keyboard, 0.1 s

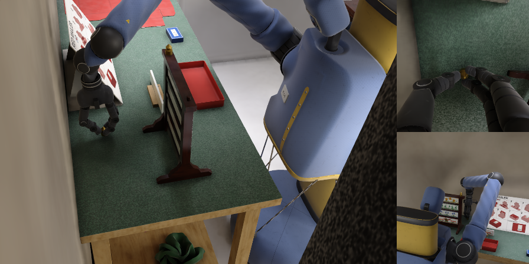R -258 966 1069, 8 100 2, 96 -8 28, 4, tips 0 -16 176, 15 14 178, -15 8 178. Base. Camera 1010, 4 67 74, 100 -6 0

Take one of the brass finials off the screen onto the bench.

> f2 x4
